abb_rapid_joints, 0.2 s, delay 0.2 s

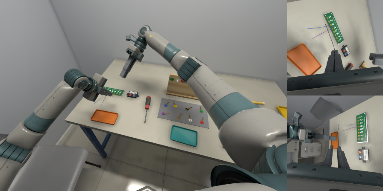R joints 74 21 -54 49 -75 101 -9, 722 -114 1006, -29 65 -70, 51 -51 -69, 16. L joints 53 19 -52 101 47 -83 97, 689 -12 918, 40 -40 -82, 47 -68 56, 1. Torso joints 715. Camera 133 -28 1441, 65 -23 -72, -34 -94 0
T_ROB_R: MoveAbsJ [74.3,21.2,-53.9,49.3,-74.8,100.9,-9.3], vmax, fine, tool0;
T_ROB_R: g_MoveTo 15.9;
T_ROB_L: MoveAbsJ [53.3,18.9,-52.0,101.4,46.9,-83.2,97.4], vmax, fine, tool0;
T_ROB_L: g_MoveTo 1.2;
Set_torso [715.1];

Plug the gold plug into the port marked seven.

T_ROB_R: MoveAbsJ [68.8,19.9,-55.0,55.9,-76.4,94.4,-6.0], vmax, fine, tool0;
T_ROB_L: MoveAbsJ [50.4,21.6,-50.4,104.5,43.9,-72.1,90.4], vmax, fine, tool0;
T_ROB_L: g_MoveTo 0.3;
